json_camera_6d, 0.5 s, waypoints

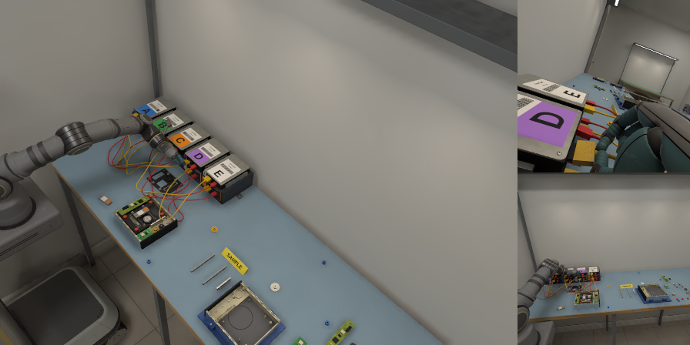R -287 -31 1554, 50 63 60, 46 39 -80, 0, tips 13 32 90, 17 42 92, 5 38 53. Base. Camera 1203, 10 -69 -72
{"arm": {"position": [-0.287, -0.031, 1.554], "rotation": [0.735, -0.671, 0.095, 0.460, 0.391, -0.797], "gripper": 0.000, "thumb": [0.013, 0.032, 0.090], "index": [0.017, 0.042, 0.092], "middle": [0.005, 0.038, 0.053]}, "base": [0.000, 0.000, 0.000]}

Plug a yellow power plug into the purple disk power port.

{"arm": {"position": [-0.281, -0.026, 1.558], "rotation": [0.651, -0.758, 0.036, 0.590, 0.475, -0.653], "gripper": 0.000, "thumb": [0.015, 0.039, 0.087], "index": [0.018, 0.034, 0.087], "middle": [0.005, 0.038, 0.053]}, "base": [0.000, 0.000, 0.000]}
